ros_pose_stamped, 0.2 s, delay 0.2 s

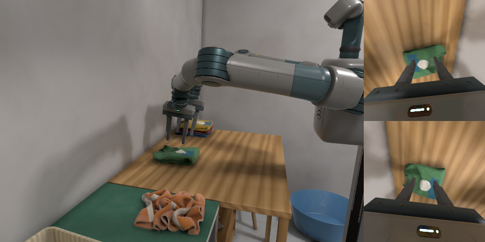R 697 -86 880, 14 20 -97, -99 0 -15, 60. L 697 46 881, 14 -19 -97, 99 5 13, 60. Base. Camera 333 1152 1254, 28 -93 -24, -96 -30 1
right_pose: {position: {x: 0.6966, y: -0.0864, z: 0.8797}, orientation: {x: -0.706, y: 0.697, z: 0.020, w: 0.124}}
right_gripper: {position: 0.0598}
left_pose: {position: {x: 0.6967, y: 0.0460, z: 0.8812}, orientation: {x: 0.691, y: 0.714, z: -0.019, w: 0.117}}
left_gripper: {position: 0.0600}
base: {forward: 0.0000, left: 0.0000, turn_left: 0.000}

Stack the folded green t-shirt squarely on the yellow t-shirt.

right_pose: {position: {x: 0.6303, y: -0.0872, z: 0.8711}, orientation: {x: -0.726, y: 0.679, z: 0.026, w: 0.109}}
left_pose: {position: {x: 0.6309, y: 0.0472, z: 0.8720}, orientation: {x: 0.703, y: 0.704, z: -0.024, w: 0.097}}
base: {forward: 0.0000, left: 0.0002, turn_left: 0.000}
